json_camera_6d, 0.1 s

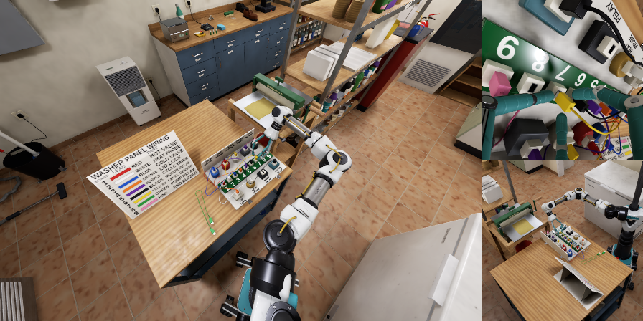R 99 -25 1025, -46 77 44, -58 12 -81, 29, tips 0 -20 199, 19 10 199, -19 10 199. Base. Head -71 56. Camera 902, 0 -56 -83
{"arm": {"position": [0.099, -0.025, 1.025], "rotation": [0.674, 0.626, -0.392, -0.579, 0.119, -0.806], "gripper": 0.029, "thumb": [0.000, -0.020, 0.199], "index": [0.019, 0.010, 0.199], "middle": [-0.019, 0.010, 0.199]}, "base": [0.000, 0.000, 0.000], "head": [-1.246, 0.975]}

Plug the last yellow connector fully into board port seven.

{"arm": {"position": [0.099, -0.023, 1.025], "rotation": [0.672, 0.626, -0.395, -0.579, 0.111, -0.808], "gripper": 0.027, "thumb": [0.000, -0.021, 0.199], "index": [0.017, 0.010, 0.200], "middle": [-0.018, 0.010, 0.200]}, "base": [0.000, 0.000, 0.000], "head": [-1.246, 0.975]}
